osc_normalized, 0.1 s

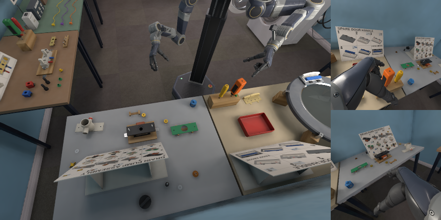R 486 -258 152, 28 68 -68, 93 -38 0, 96, tips 15 -12 123, 21 106 124, 4 106 125, -13 107 122, -28 104 102. L 472 256 272, 31 -66 -68, -90 -43 0, 72, tips 15 12 123, 15 -106 124, 6 -43 75, -10 -40 66, -21 -39 60. Base. Camera 1222 -19 863, -49 -13 -86, -31 95 3

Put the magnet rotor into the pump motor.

[-0.002, 0.002, 0.001, 0.000, 0.000, 0.000, -1.00, 0.000, 0.000, 0.000, 0.000, 0.000, 0.000, 0.000, 0.000, 0.000, 0.000, 0.000, 0.000, 0.000, 0.000, 0.000, -0.002, 0.002, 0.001, 0.000, 0.000, 0.000, -0.48, 0.000, 0.000, 0.000, 0.000, 0.000, 0.000, 0.000, 0.000, 0.000, 0.000, 0.000, 0.000, 0.000, 0.000, 0.000, 0.080, -0.106, 0.024]
